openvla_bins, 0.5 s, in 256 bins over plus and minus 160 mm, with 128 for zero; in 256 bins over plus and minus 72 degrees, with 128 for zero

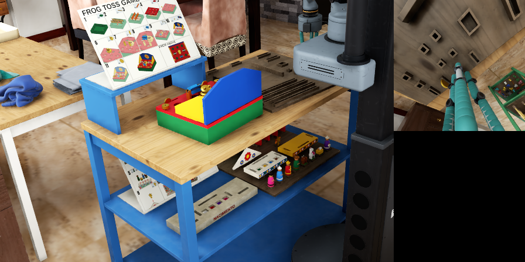R 504 -322 2192, 9 88 46, -59 -33 74, 28. Base. Camera 816, -8 -88 -46

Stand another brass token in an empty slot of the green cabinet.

128 131 130 128 128 128 0 128 128 128
